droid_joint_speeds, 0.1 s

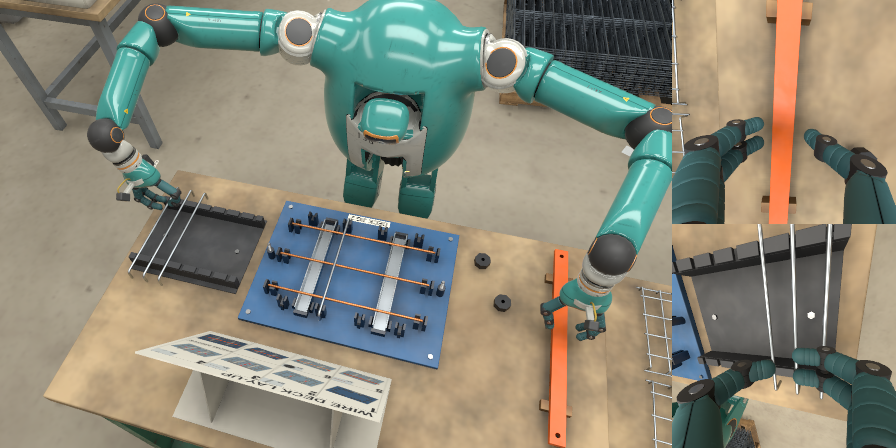R joints 65 97 -70 86 -60 73 -90, 412 -483 86, 0 29 -96, -1 -96 -29, 16, tips 0 -17 129, 12 16 130, -12 16 130. L joints 55 84 -50 91 -93 74 -70, 486 465 58, 16 0 -99, 0 -100 0, 44, tips 0 31 145, 12 -30 147, -12 -30 147. Torso joints 478. Base. Camera 1001 147 1045, -54 -18 -82, -26 96 -4

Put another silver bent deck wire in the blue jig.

[0.43, -0.07, -0.79, -0.68, 0.47, 0.03, -0.76, 0.87, 0.000, 0.000, 0.000, 0.000, 0.000, 0.000, 0.000, 0.000, 0.000, 0.02, 0.06, 0.04, 0.05, 0.02, 0.00, 0.01, 0.65, 0.000, 0.000, 0.000, 0.000, 0.000, 0.000, 0.000, 0.000, 0.000, -0.012, 0.000, 0.000, 0.00]
